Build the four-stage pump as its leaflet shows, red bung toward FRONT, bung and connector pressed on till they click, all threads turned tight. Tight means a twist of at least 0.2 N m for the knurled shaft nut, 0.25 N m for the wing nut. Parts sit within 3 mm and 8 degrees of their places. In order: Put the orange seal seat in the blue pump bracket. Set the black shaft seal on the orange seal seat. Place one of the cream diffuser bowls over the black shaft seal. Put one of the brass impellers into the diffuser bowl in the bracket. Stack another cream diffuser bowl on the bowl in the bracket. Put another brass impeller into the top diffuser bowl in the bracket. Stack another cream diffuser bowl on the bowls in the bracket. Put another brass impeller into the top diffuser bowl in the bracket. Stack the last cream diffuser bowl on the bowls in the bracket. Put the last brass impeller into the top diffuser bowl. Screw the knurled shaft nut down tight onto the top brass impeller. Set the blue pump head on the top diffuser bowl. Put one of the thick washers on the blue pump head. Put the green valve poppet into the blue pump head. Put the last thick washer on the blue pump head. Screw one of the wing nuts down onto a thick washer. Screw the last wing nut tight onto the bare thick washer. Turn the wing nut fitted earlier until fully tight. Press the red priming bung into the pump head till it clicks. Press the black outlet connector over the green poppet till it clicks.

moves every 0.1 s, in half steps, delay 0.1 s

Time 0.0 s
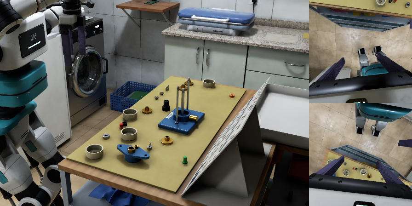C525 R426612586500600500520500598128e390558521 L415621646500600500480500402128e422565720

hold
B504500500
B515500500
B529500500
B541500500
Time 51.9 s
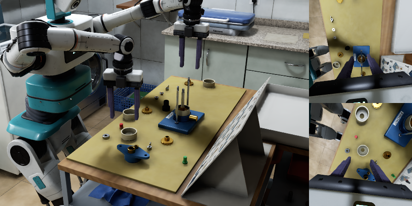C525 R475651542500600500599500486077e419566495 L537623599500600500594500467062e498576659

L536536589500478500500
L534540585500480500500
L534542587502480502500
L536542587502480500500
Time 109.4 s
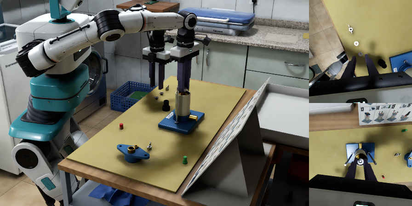C525 R530640580500600500430500429024e465568542 L504661637500600500579500438036e482594708

R502500502500608500500
R502500502500608500500e500498506
R502500502500608500500e502504498
R502500500500608500500
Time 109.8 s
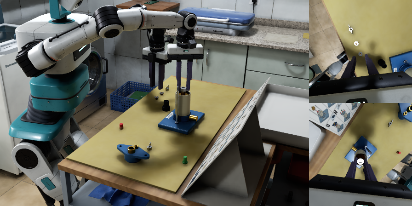C525 R530640580500600500400500504024e464566543 L504661636500600500579500438036e482594708

R502500500500600500500
R502500500500562500500
hold
hold
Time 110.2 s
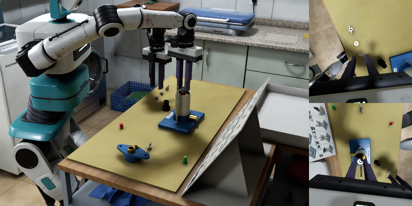C525 R529640580500600500425500566024e464565544 L504661637500600500579500438036e482593708

hold
R502500502500500500510
R502500502500500500509
hold
hold
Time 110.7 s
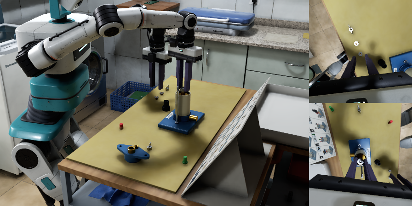C525 R529640580500600500426500568024e464565544 L504661637500600500579500438036e482593708

hold
R500502500
R500502498500474500500
R500500498500430500500
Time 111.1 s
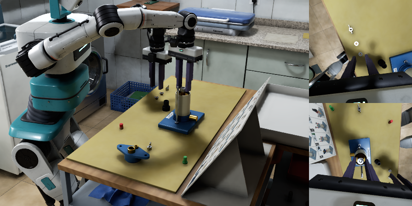C525 R530640580500600500426500567033e464565544 L504661637500600500579500438036e482593708

R500500500500402500500
R500500500500394500500
R500500500500392500500
R500500500500392500500
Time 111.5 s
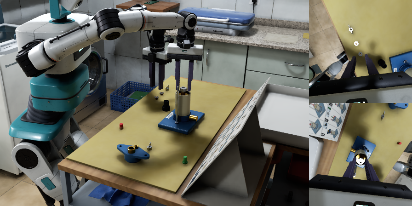C525 R530640580500600500400500508033e465568542 L504661637500600500579500438036e482593708

R500500500500394500500
R500500498500394500500
R500500498500392500500
R500500500500392500500
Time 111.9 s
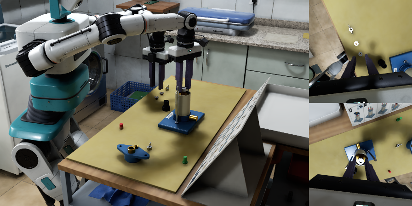C525 R530640580500600500427500432033e466571540 L504661637500600500579500438036e482593708

R500500502500392500500e502506498
R500500500500392500500
R500500500500392500500
R500500500500394500500
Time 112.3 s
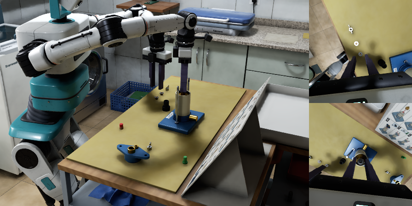C525 R530640580500600500502500400033e467573539 L504661637500600500579500438036e482593708

R500500500500394500500
R500500500500392500500
R500502500500392500500
R500500500500392502500
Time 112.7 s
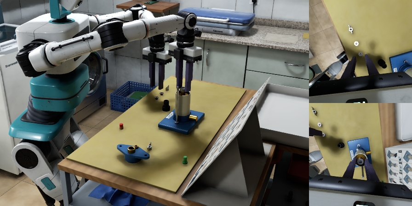C525 R530640580500600500575499434033e468576538 L504661637500600500579500438036e482593708

R500500500500392502500
R500500502500392500500e500504498
R500500500500392500500
R500500500500392500500
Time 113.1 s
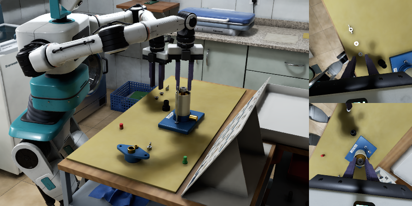C525 R530640580500600500599500512033e468578537 L504661637500600500579500438036e482594708

R500500500500394500500
R500500500500394500500
R500500500500392500500
R500500500500392500500
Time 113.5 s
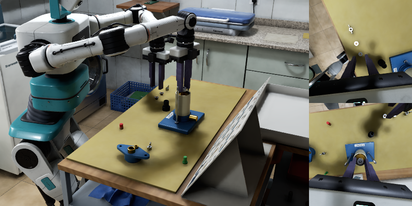C525 R530640580500600500558500581033e469580536 L504661637500600500579500438036e482594708

R500502498500392500500
R500500498500392500500e502498502
R500500500500418500500
R500498502498462500500
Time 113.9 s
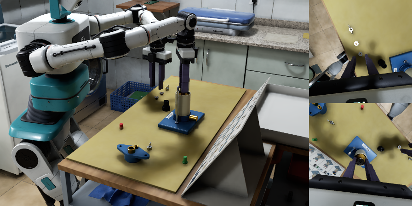C525 R530640580500600501478499598033e469581536 L504661637500600500579500438036e482594708

hold
R502500500500500500500
R500500500500502500467
R500502500
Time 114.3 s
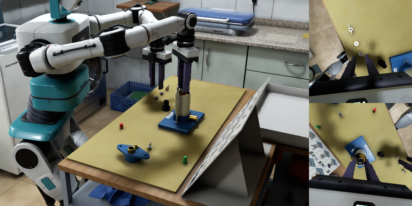C525 R530640580500600500462500593033e469581536 L504661637500600500579500438036e482594708

R500500500500500500500
hold
hold
hold
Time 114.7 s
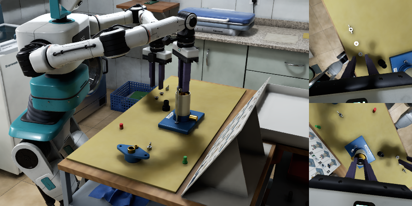C525 R530640580500600500462500593025e469581536 L504661637500600500579500438036e482594708

R500500500500524500500
R500500500500570500500
R500500500500600500500
R500500500500606500500
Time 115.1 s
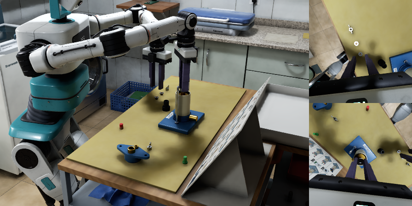C525 R530640580500600500487500599024e469581536 L504661637500600500579500438036e482594708

R500500500500606500500
R500500500500608500500
R500500500500608500500
R500500502500608500500
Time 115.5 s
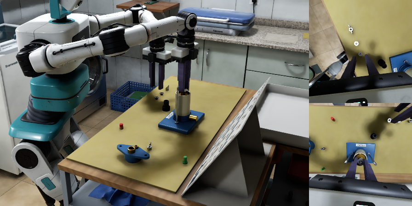C525 R530640580500600500564500577024e469580537 L504661637500600500579500438036e482594708

R500500502500608500500
R500500502500608500500e498486506
R502500502500608500500
R502500502500608500500
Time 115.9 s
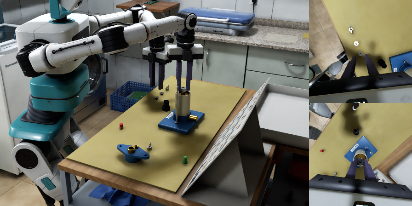C525 R530640580500600500600500504024e468578537 L504661636500600500579500438036e482594708

R502500502500608500500
R502500502500608500500
R502500502500608500500
R502500502500608500500
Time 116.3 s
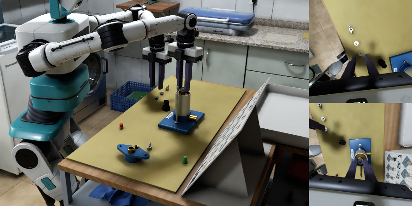C525 R529640580500600500570500428024e468576538 L504661637500600500579500438036e482594708

R502500500500608500500e496484508
R504500500500608500500
R504500500498608500500
R504500500498608498500
